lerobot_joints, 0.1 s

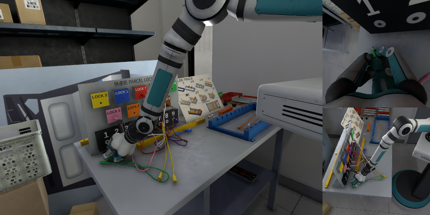R joints -48 69 84 -18 -22 -170, 534 580 12, 40 63 -67, -35 -56 -75, 25, tips 0 16 121, 11 -2 146, -15 -21 76, 12 -15 97, -12 -2 146. Torso joints 765. Base. Camera -130 504 386, 94 -23 -27, -26 -96 -7
{"j1.pos": -48.5, "j2.pos": 68.8, "j3.pos": 84.2, "j4.pos": -17.6, "j5.pos": -22.1, "j6.pos": -169.9, "grip.pos": 16, "thumb_x.pos": 0.0, "thumb_y.pos": 16.3, "thumb_z.pos": 120.8, "index_x.pos": 11.1, "index_y.pos": -2.0, "index_z.pos": 145.7, "middle_x.pos": -15.0, "middle_y.pos": -20.7, "middle_z.pos": 75.5, "ring_x.pos": 11.8, "ring_y.pos": -14.9, "ring_z.pos": 97.5, "little_x.pos": -12.4, "little_y.pos": -2.5, "little_z.pos": 146.4, "t1.pos": 765.0, "forward.pos": 0.0, "left.pos": 0.0, "turn_left.pos": 0.0}

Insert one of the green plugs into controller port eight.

{"j1.pos": -48.4, "j2.pos": 68.0, "j3.pos": 84.8, "j4.pos": -18.6, "j5.pos": -21.8, "j6.pos": -169.0, "grip.pos": 20, "thumb_x.pos": 0.0, "thumb_y.pos": 28.2, "thumb_z.pos": 101.0, "index_x.pos": -4.5, "index_y.pos": 0.9, "index_z.pos": 136.2, "middle_x.pos": -12.8, "middle_y.pos": -18.2, "middle_z.pos": 91.4, "ring_x.pos": 12.0, "ring_y.pos": -16.9, "ring_z.pos": 92.8, "little_x.pos": 2.1, "little_y.pos": -0.2, "little_z.pos": 138.9, "t1.pos": 765.1, "forward.pos": 0.0, "left.pos": 0.0, "turn_left.pos": 0.0}
